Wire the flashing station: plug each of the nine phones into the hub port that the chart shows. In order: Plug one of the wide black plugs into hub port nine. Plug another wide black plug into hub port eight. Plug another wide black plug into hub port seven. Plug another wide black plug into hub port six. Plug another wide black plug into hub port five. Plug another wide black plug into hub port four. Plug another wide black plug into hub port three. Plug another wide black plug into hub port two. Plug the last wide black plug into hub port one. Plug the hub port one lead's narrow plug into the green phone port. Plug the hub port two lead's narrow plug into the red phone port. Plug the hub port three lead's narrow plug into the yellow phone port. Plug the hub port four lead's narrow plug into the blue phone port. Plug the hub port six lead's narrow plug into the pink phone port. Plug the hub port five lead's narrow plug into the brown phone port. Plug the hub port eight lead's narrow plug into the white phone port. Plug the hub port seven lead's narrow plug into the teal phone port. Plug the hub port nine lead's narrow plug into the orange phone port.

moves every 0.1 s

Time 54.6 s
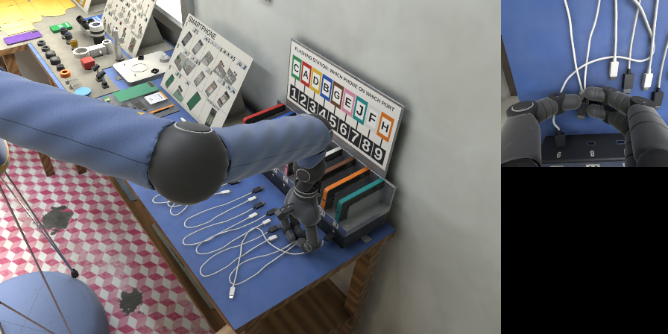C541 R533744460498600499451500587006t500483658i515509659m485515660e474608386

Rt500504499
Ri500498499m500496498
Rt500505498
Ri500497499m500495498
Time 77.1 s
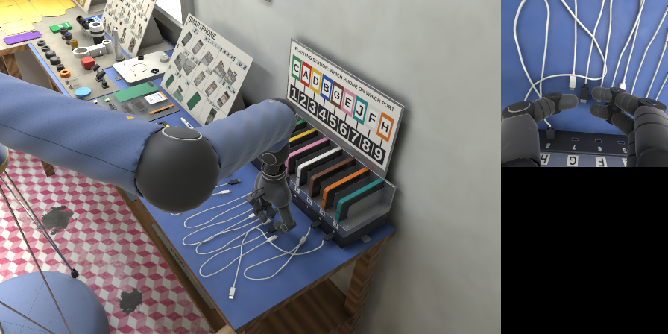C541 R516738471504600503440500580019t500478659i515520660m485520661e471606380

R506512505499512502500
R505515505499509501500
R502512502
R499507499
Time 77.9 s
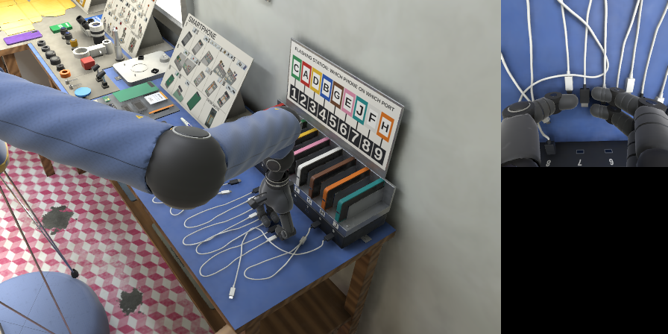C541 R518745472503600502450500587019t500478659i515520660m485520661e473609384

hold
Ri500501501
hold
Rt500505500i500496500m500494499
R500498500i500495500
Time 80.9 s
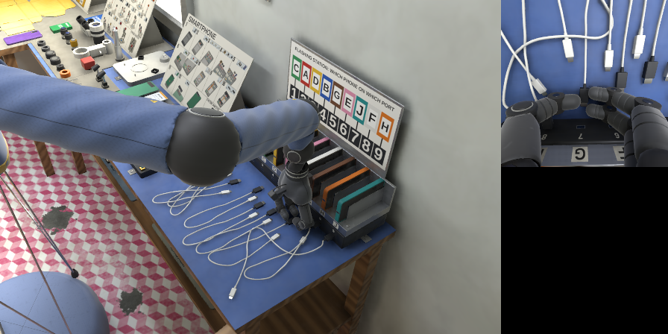C541 R531745480503600502450500586011t500482659i515516660m485514660e478609396

Rt500495500i500505500m500507500
Rt500497500i500504500
hold
hold
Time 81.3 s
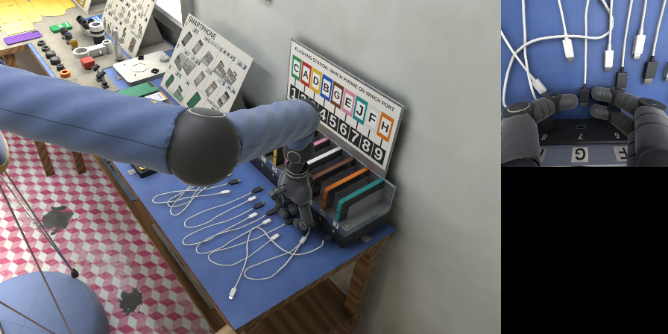C541 R531745480503600502450500586020t500478659i515521660m485520660e478609396

hold
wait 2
R493499497500499500500
R488499495500497500500
R488500494
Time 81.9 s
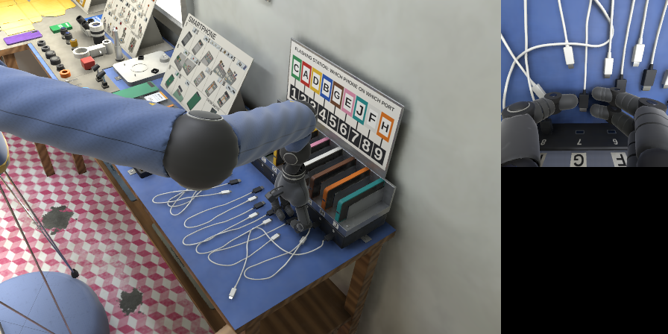C541 R529745479503600502448500585020t500478659i515521660m485520660e478609394

R490500495e499500496
R493502497
R496502499
R498501500
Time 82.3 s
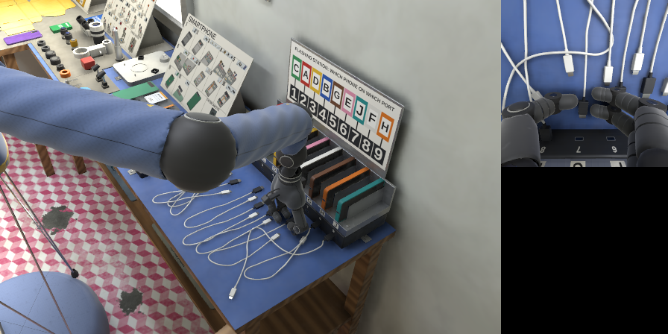C541 R527746478503600502448500585019t500478659i515520660m485520660e477609393

hold
hold
Rt500507500i500496500m500495500
hold
Ri500496500m500495500
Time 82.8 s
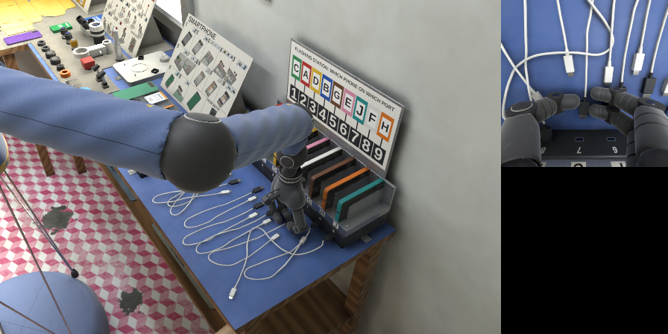C541 R527747477502600502448499585012t500483658i515518660m485517660e477609392

Rt500498500i500496500m500501500
Ri500496501m500501500
Ri500496501
Ri500496501
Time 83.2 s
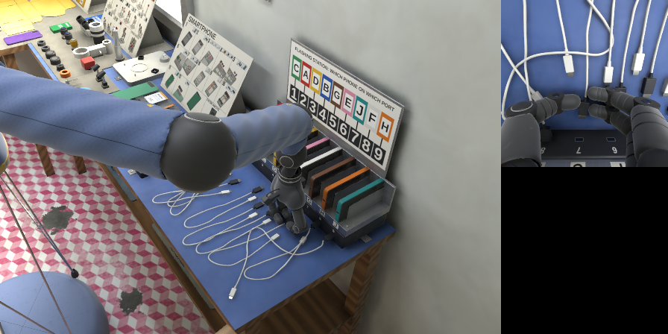C541 R527747478503600502448500585011t500482658i515513660m485518660e477609393

Ri500495501
Ri500495500
Ri500501500
Rt500504499i500499499m500497499
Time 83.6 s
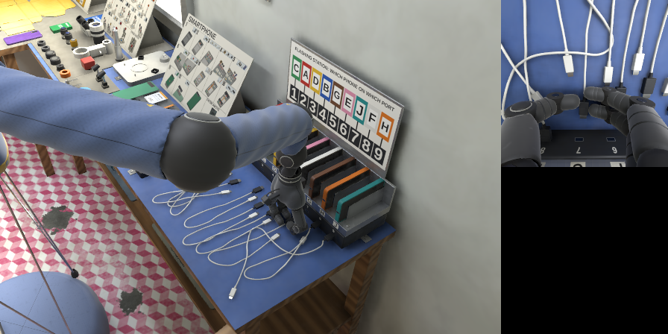C541 R527747478502600502448500585009t500481658i515509659m485518660e477609393

Rt500507497i500497498m500494497
Rt500509496i500495497m500492496
Ri500495498m500493497
Ri500495498
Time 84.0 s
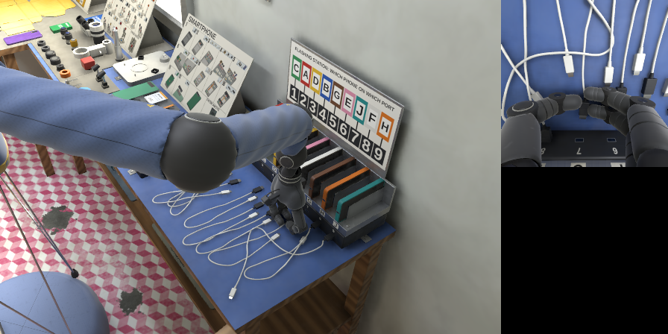C541 R527747477503600502448500585005t500484657i515508658m485516659e477609393

Rt500507497
Ri500495498
Rm500492498
Rt500507496m500492497
hold
Rt500508497i500495498
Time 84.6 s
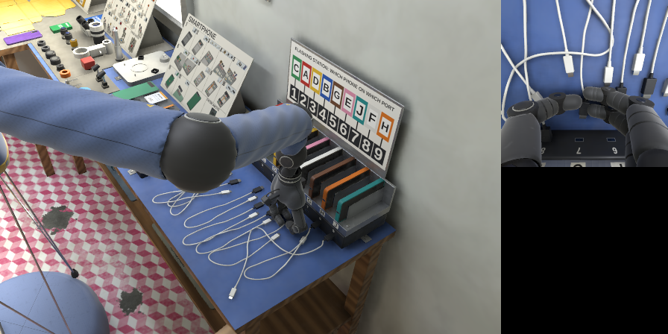C541 R527747478503600502448500585004t500484658i515507659m485516660e477609393

R499496500
R500487499500499500500t500508496
R501479499500497499500
R502482499499491498500
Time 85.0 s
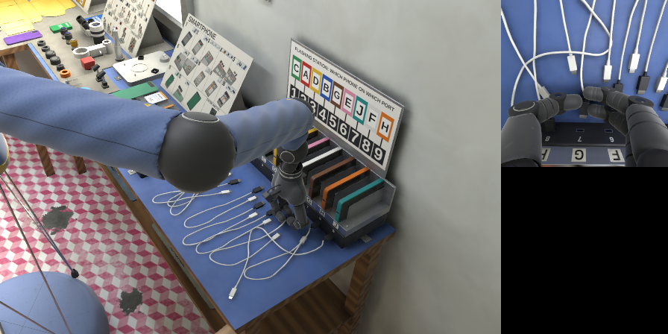C541 R527741477503600502445500583004t500485658i515507659m485516660e476607391

R502491498499486498500
R504498498499486498500
R504500497499489499500
R502500498499493499500
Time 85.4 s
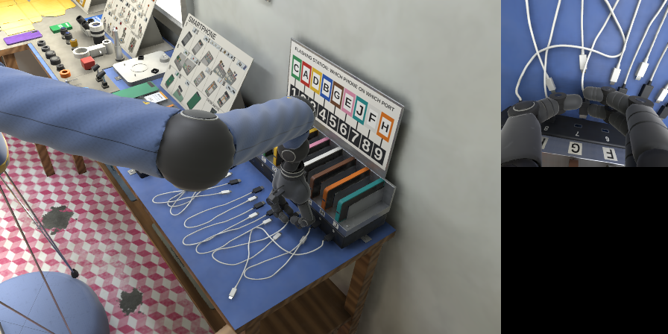C541 R529741476505600501430502572004t500485658i515507660m485516660e476606391

hold
hold
hold
R499498500
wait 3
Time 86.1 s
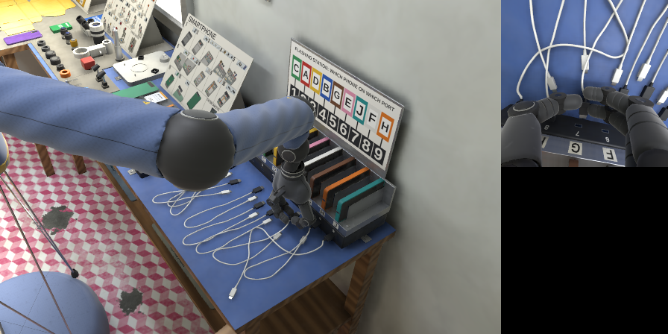C541 R529741476505600501430503571004t500485658i515507660m485516660e476606391

hold
hold
hold
hold
R504497503501506500500e502500507
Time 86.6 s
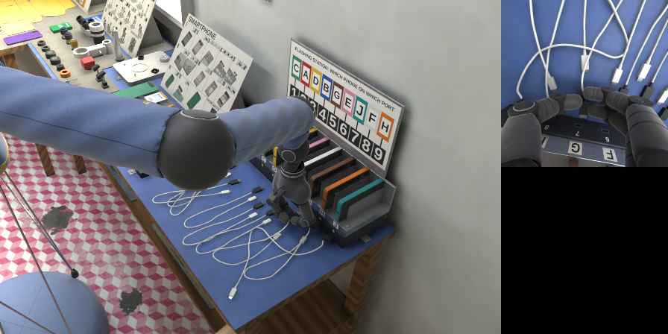C541 R529741476505600501430503571004t500485658i515507660m485516660e476606391

R509497506501510500500
R509497507500508500500
R507499507500503500500
R505499505
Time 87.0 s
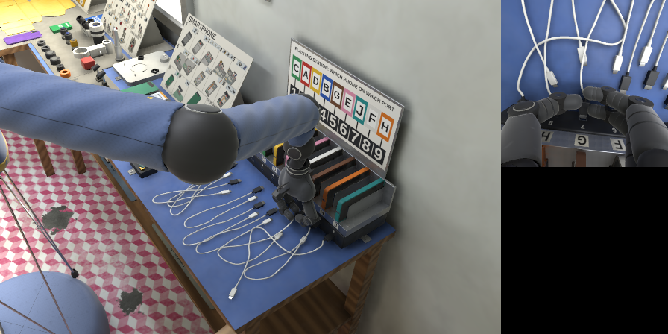C541 R533741479505600501437502578004t500485658i515507660m485516660e478606395

R503501503
hold
hold
hold
